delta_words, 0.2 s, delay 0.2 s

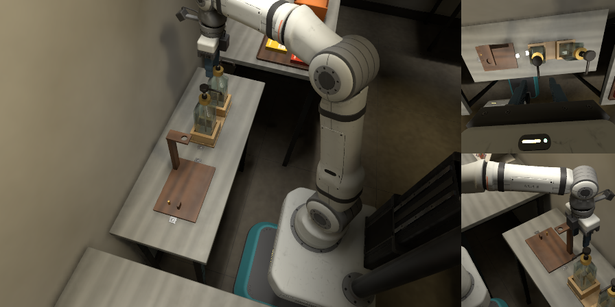R -26 597 706, 0 100 0, 29 0 96, 46. Camera 948, 4 83 55, 100 -5 0

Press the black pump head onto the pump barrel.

done
